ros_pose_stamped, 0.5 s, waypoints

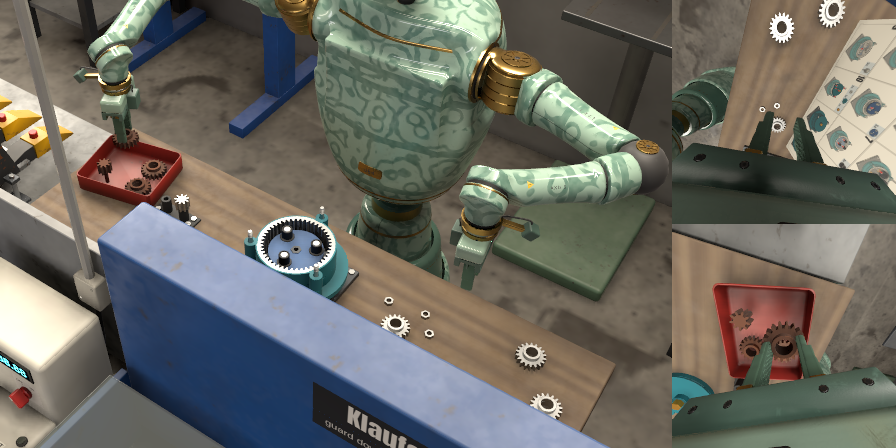R 344 -536 108, 0 0 -100, -88 -47 -1, 33. L 387 349 217, 0 0 -100, 99 16 0, 29. Base. Camera 1424 693 1404, -60 -37 -71, -54 84 3
right_pose: {position: {x: 0.3436, y: -0.5357, z: 0.1080}, orientation: {x: -0.856, y: 0.516, z: -0.001, w: 0.002}}
right_gripper: {position: 0.0334}
left_pose: {position: {x: 0.3872, y: 0.3486, z: 0.2170}, orientation: {x: -0.648, y: -0.762, z: 0.000, w: 0.002}}
left_gripper: {position: 0.0291}
base: {forward: 0.0000, left: 0.0000, turn_left: 0.000}

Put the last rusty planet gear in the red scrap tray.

right_pose: {position: {x: 0.3438, y: -0.5392, z: 0.1076}, orientation: {x: -0.856, y: 0.517, z: -0.002, w: 0.000}}
right_gripper: {position: 0.0003}
left_pose: {position: {x: 0.3874, y: 0.3493, z: 0.2167}, orientation: {x: -0.644, y: -0.765, z: -0.003, w: 0.005}}
base: {forward: 0.0000, left: 0.0002, turn_left: 0.000}
